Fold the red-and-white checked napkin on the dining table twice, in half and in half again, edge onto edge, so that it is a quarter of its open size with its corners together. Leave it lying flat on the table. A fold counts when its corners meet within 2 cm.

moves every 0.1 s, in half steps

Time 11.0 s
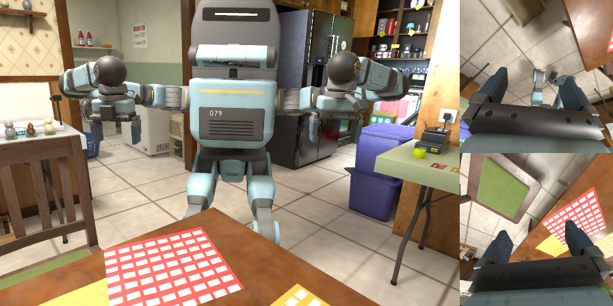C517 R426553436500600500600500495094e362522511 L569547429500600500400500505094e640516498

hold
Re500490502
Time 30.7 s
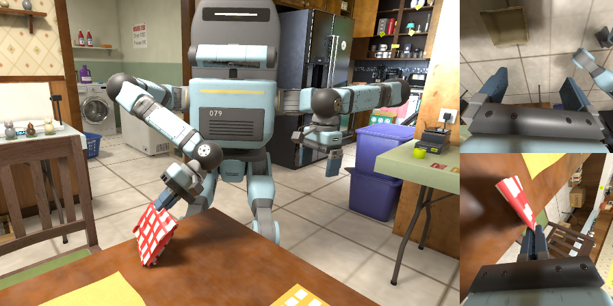C517 R460589410434567466440426469002e416522483 L564570436500600500457500590094e643521498

R563512534
R565518534
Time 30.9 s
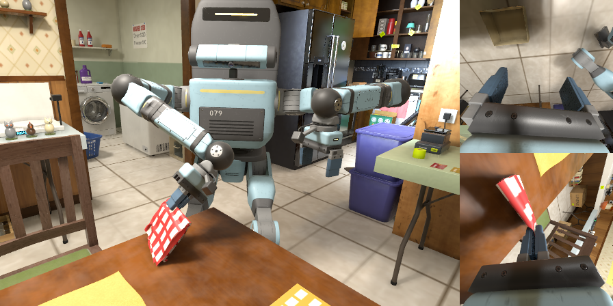C517 R465590413434567466440426469002e420523483 L564570436500600500457500590094e643521498

R565526532
R563536532
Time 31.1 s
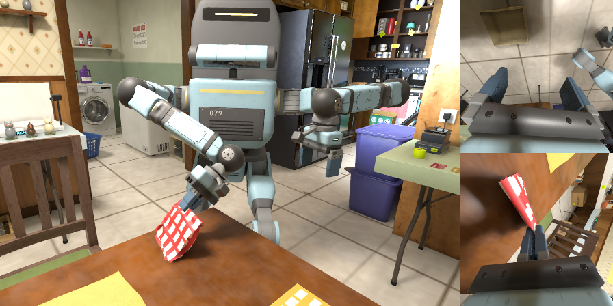C517 R474594418434567466440426469002e424525482 L564570436500600500457500590094e643521498

R556546529
R552552525
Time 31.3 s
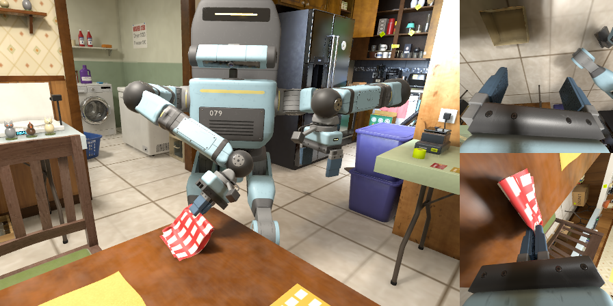C517 R480600421434567466440426469002e429528481 L564570436500600500457500590094e643521498

R543552522
R535548517
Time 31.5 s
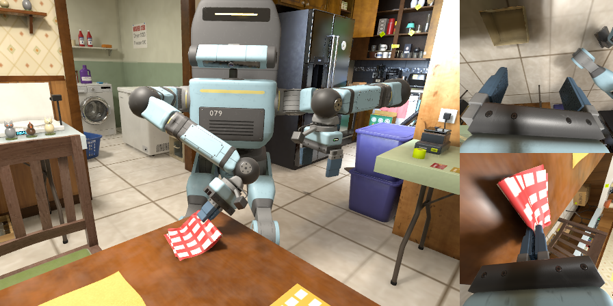C517 R484604423434567466440426469002e434532480 L564570435500600500457500590094e643521498

R524538511
R515530508498500500514
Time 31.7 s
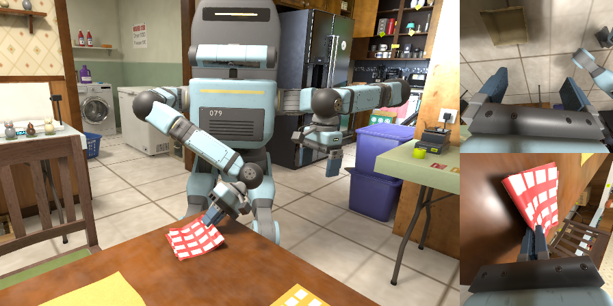C517 R487609424434567466440426469002e436535480 L564570435500600500457500590094e643521498

R509520507
R506512503
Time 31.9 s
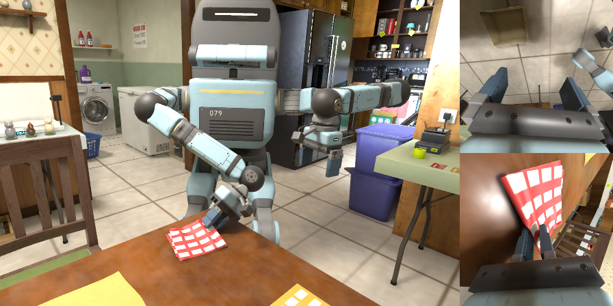C517 R488611425434567466441425470016e438537480 L564570436500600500457500590094e643521498

hold
hold
hold
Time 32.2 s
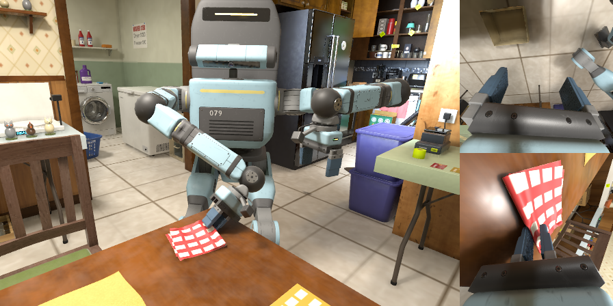C517 R488611425433566466441425470016e438537480 L564570436500600500457500590094e643521498

hold
hold
R513492506502500498504
